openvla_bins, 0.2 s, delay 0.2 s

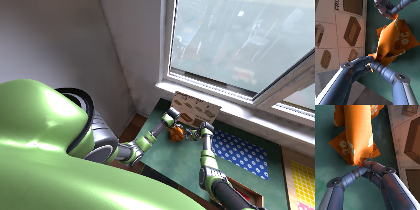R 265 268 958, -27 19 95, 48 -83 30, 0, tips 0 -12 141, 12 -3 145, -12 -9 142. L 145 153 912, 30 11 95, -41 91 2, 0, tips 0 16 142, 12 6 144, -12 3 143. Base. Camera 1010, 0 -56 -83

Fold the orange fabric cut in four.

128 128 128 128 128 128 0 128 128 128 128 128 128 128 128 128 128 128 128 128 128 128 0 128 128 128 128 128 128 128 128 128 128 128 128
